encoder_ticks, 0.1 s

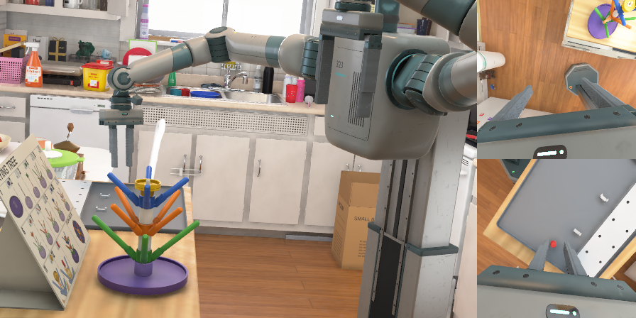R joints 94 78 -116 81 104 -70 -101, 502 -640 985, -2 15 -99, 99 17 0, 38. L joints 123 70 -87 123 120 -111 60, 402 378 1344, 0 0 -100, 0 -100 0, 128. Torso joints 852. Camera 1136 1488 1519, -43 -88 -22, -90 42 9
3123,2935,726,2964,3228,1253,895,38,3448,2843,1061,3452,3411,782,2727,128,852

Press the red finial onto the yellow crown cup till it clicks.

3095,2925,705,2928,3244,1294,854,38,3446,2844,1060,3453,3409,784,2727,128,854
